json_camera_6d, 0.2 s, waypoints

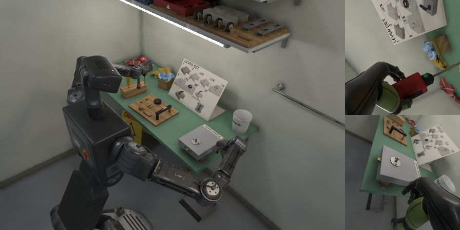R 251 221 1375, -3 77 63, -25 -62 74, 40, tips 15 9 125, 15 85 125, 6 44 74, -10 40 66, -21 39 59. L -192 -336 1784, -33 -38 87, -94 18 -28, 36, tips 16 -19 124, 23 -71 125, 6 -71 125, -10 -43 56, -22 -42 51. Base. Camera 1147, 4 -78 -63
{"right": {"position": [0.251, 0.221, 1.375], "rotation": [-0.969, 0.132, -0.210, -0.246, -0.621, 0.744], "gripper": 0.040, "thumb": [0.015, 0.009, 0.125], "index": [0.015, 0.085, 0.125], "middle": [0.006, 0.044, 0.074], "ring": [-0.010, 0.040, 0.066], "little": [-0.021, 0.039, 0.059]}, "left": {"position": [-0.192, -0.336, 1.784], "rotation": [0.053, 0.909, 0.413, -0.943, 0.181, -0.277], "gripper": 0.036, "thumb": [0.016, -0.019, 0.124], "index": [0.023, -0.071, 0.125], "middle": [0.006, -0.071, 0.125], "ring": [-0.010, -0.043, 0.056], "little": [-0.022, -0.042, 0.051]}, "base": [0.000, 0.000, 0.000]}

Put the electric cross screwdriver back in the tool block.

{"right": {"position": [0.252, 0.222, 1.375], "rotation": [-0.965, 0.137, -0.221, -0.258, -0.619, 0.741], "gripper": 0.041, "thumb": [0.015, 0.008, 0.125], "index": [0.015, 0.085, 0.125], "middle": [0.006, 0.044, 0.074], "ring": [-0.010, 0.041, 0.065], "little": [-0.021, 0.039, 0.059]}, "left": {"position": [-0.220, -0.365, 1.819], "rotation": [0.080, 0.899, 0.431, -0.896, 0.254, -0.363], "gripper": 0.021, "thumb": [0.015, -0.046, 0.117], "index": [0.022, -0.057, 0.121], "middle": [0.005, -0.058, 0.120], "ring": [-0.010, -0.043, 0.056], "little": [-0.022, -0.042, 0.051]}, "base": [0.000, 0.000, 0.000]}
